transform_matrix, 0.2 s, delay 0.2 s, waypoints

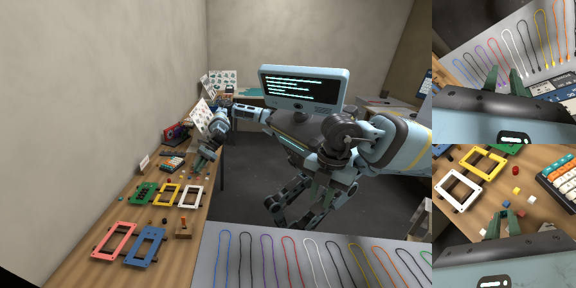R 627 -188 45, 69 21 -69, 31 -95 1, 17. L 433 383 253, -1 0 -100, -34 94 0, 26. Base. Camera 855 658 645, -33 -82 -46, -93 38 -1
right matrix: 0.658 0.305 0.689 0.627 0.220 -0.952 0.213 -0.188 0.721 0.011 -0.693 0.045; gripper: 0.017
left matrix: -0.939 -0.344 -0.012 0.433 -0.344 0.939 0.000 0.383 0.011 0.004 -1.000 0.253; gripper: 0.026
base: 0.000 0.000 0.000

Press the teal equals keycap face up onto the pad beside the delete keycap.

right matrix: 0.645 0.647 0.407 0.633 0.550 -0.762 0.340 -0.178 0.531 0.005 -0.848 0.049; gripper: 0.000
left matrix: -0.939 -0.344 -0.014 0.433 -0.344 0.939 0.000 0.382 0.013 0.004 -1.000 0.252
